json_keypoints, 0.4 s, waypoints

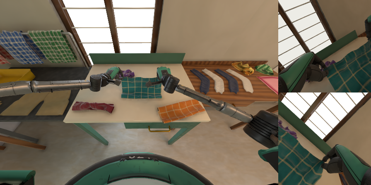R 578 -132 973, 50 -5 -87, 87 8 49, 0, tips 12 41 124, 19 51 125, 6 45 63, -10 43 56, -22 41 51. L 577 118 972, 43 -29 -85, -86 16 -49, 0, tips 15 -41 124, 16 -56 125, 7 -45 63, -10 -43 56, -22 -42 51. Base. Head 0 48. Camera 96 0 1393, 64 0 -77, 0 -100 0
{"right": {"points": [518.7, -126.2, 1077.0, 569.8, -132.7, 968.1, 587.1, -131.1, 978.0], "thumb": [11.6, 41.3, 124.4], "index": [18.5, 50.5, 125.4], "middle": [6.5, 44.8, 62.8], "ring": [-9.7, 43.2, 55.6], "little": [-21.9, 41.5, 50.6]}, "left": {"points": [525.6, 153.1, 1074.2, 568.7, 119.6, 966.9, 585.8, 116.4, 976.6], "thumb": [15.0, -41.4, 123.9], "index": [16.1, -55.8, 125.1], "middle": [6.6, -45.2, 62.9], "ring": [-10.0, -43.3, 55.5], "little": [-22.0, -41.9, 50.8]}, "base": [0.0, 0.0, 0.000], "head": [0.001, 0.839]}

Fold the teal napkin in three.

{"right": {"points": [501.9, -127.4, 1056.6, 556.2, -133.4, 949.3, 573.2, -132.0, 959.7], "thumb": [16.7, 54.5, 119.5], "index": [19.3, 38.3, 120.3], "middle": [6.5, 44.6, 62.5], "ring": [-9.8, 43.4, 55.5], "little": [-21.4, 41.1, 51.3]}, "left": {"points": [508.1, 152.7, 1054.8, 554.8, 118.1, 949.4, 571.7, 115.2, 959.7], "thumb": [16.2, -51.7, 120.3], "index": [17.4, -46.3, 121.8], "middle": [6.6, -45.2, 62.7], "ring": [-10.3, -42.8, 55.6], "little": [-21.4, -41.1, 51.5]}, "base": [0.2, -0.1, 0.000]}
